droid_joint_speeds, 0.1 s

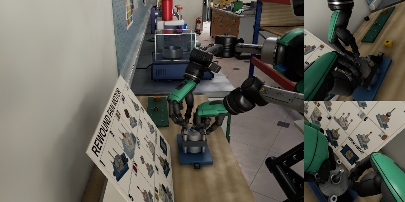R joints 98 45 -85 114 74 -64 50, 492 -29 953, -14 14 -98, 90 42 -7, 2, tips 11 38 124, 23 52 125, 7 58 125, -10 40 59, -21 40 53. L joints 121 54 -112 137 50 -47 67, 432 33 950, 15 -14 -98, -80 56 -21, 0, tips 20 -41 123, 26 -55 126, 6 -52 124, -10 -40 59, -21 -40 54. Torso joints 211. Base. Camera 573 762 1363, 3 -92 -39, -100 -2 -3

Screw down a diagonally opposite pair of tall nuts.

[0.43, -0.35, -0.34, -0.01, -0.21, -0.70, 1.57, 1.00, 0.013, 0.015, -0.011, 0.000, 0.000, 0.000, 0.000, 0.000, 0.000, 0.001, 0.005, -0.010, 0.000, 0.000, 0.000, 0.49, 0.00, -0.45, -0.34, 1.54, 0.94, -2.40, 1.00, 0.000, 0.000, 0.000, 0.000, -0.010, 0.004, -0.004, 0.009, -0.006, 0.000, 0.000, 0.000, -0.002, -0.006, -0.010, -0.015, 0.000, 0.000, 0.00]
